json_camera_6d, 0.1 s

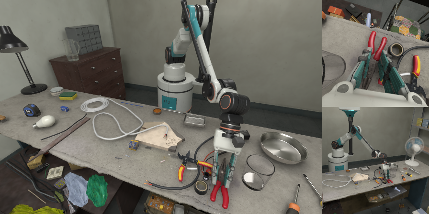R 203 238 544, -16 99 3, -94 -17 29, 26. Camera 521, -1 -85 -53
{"arm": {"position": [0.203, 0.238, 0.544], "rotation": [-0.290, -0.023, -0.957, -0.943, -0.166, 0.289], "gripper": 0.026}}

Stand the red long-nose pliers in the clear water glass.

{"arm": {"position": [0.201, 0.227, 0.537], "rotation": [-0.289, -0.022, -0.957, -0.943, -0.169, 0.288], "gripper": 0.000}}
